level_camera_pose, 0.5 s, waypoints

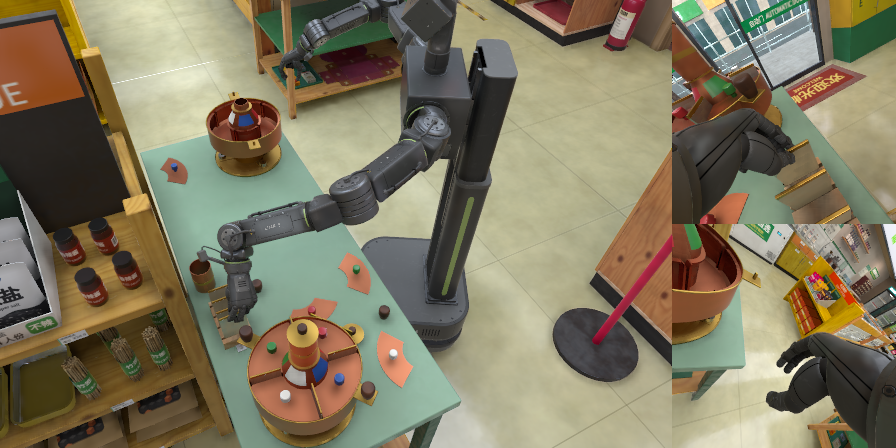R -152 996 1643, 0 100 1, -96 0 27, 34, tips 12 16 104, 20 62 105, 5 63 106, -8 34 56, -18 32 50. L -242 1058 667, -27 95 -13, -44 0 90, 0, tips 13 -35 103, 20 -44 105, 5 -44 105, -8 -34 50, -18 -34 45. Base. Camera 1170, 1 74 68, 100 -1 0
R462749661500600501404500527034t500500500i500500500m500500500r500500500l500500500 L440764417473595487456500590000t500500500i500500500m500500500r500500500l500500500 B500500500

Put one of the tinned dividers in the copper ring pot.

Rl500501500 L438734428470595491471500596000t507462472i494523487m498520486r500499497l500499498
